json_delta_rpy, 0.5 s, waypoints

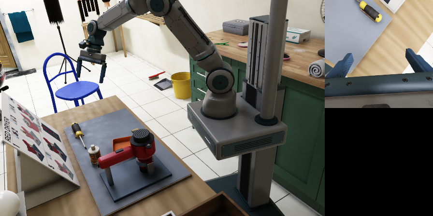R 591 -260 213, 35 21 -91, 82 -53 20, 110. Base. Camera 514 949 647, -18 -86 -48, -96 25 -9

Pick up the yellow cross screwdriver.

{"arm": {"position": {"x": 74.9, "y": 85.3, "z": -84.4}, "rotation": {"roll": -10.2, "pitch": 13.5, "yaw": 29.4}}}
